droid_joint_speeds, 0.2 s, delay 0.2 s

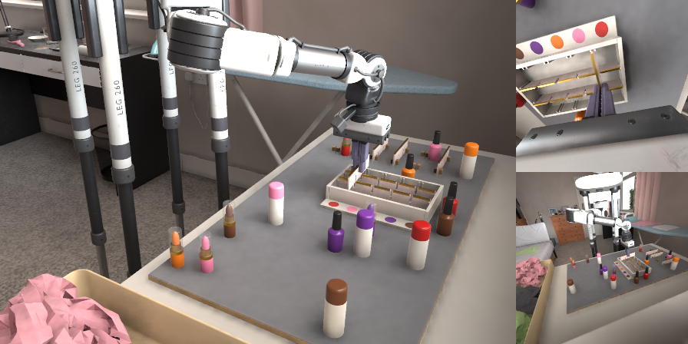R joints 37 96 -101 121 93 -72 -26, 617 177 85, -3 10 -99, -95 -31 0, 2. Torso joints 635. Base. Camera 1224 -638 540, -69 59 -43, 65 76 0

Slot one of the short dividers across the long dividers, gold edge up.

[-0.11, 0.04, -0.06, -0.01, -0.07, -0.07, 0.11, 1.00, 0.000, 0.000, 0.000, 0.00]
